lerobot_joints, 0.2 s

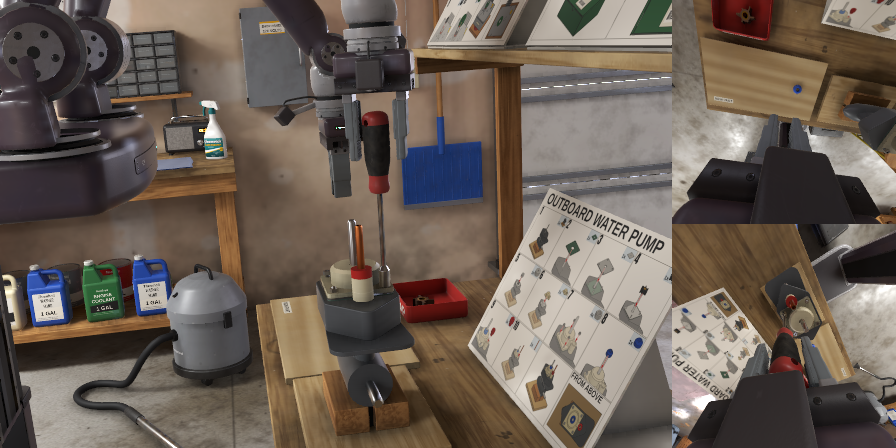R joints -9 16 27 93 -1 44 119, 447 -130 390, 0 -1 -100, -94 33 0, 48. L joints -1 10 63 72 0 34 1, 437 185 284, 1 0 -100, 0 -100 0, 19. Torso joints 997. Base. Camera 267 -1110 533, 12 97 -23, 99 -14 -7
{"right_j1.pos": -9.0, "right_j2.pos": 16.0, "right_j3.pos": 27.0, "right_j4.pos": 93.1, "right_j5.pos": -0.7, "right_j6.pos": 44.1, "right_j7.pos": 118.8, "right_grip.pos": 51, "left_j1.pos": -0.5, "left_j2.pos": 9.8, "left_j3.pos": 63.0, "left_j4.pos": 72.2, "left_j5.pos": 0.0, "left_j6.pos": 34.2, "left_j7.pos": 0.7, "left_grip.pos": 20, "t1.pos": 996.9, "forward.pos": 0.0, "left.pos": 0.0, "turn_left.pos": 0.0}

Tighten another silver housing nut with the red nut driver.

{"right_j1.pos": -8.9, "right_j2.pos": 16.1, "right_j3.pos": 26.9, "right_j4.pos": 93.1, "right_j5.pos": -0.3, "right_j6.pos": 44.2, "right_j7.pos": 89.9, "right_grip.pos": 51, "left_j1.pos": -0.6, "left_j2.pos": 9.8, "left_j3.pos": 63.0, "left_j4.pos": 72.2, "left_j5.pos": 0.0, "left_j6.pos": 34.2, "left_j7.pos": 0.7, "left_grip.pos": 20, "t1.pos": 996.9, "forward.pos": 0.2, "left.pos": -0.1, "turn_left.pos": 0.0}
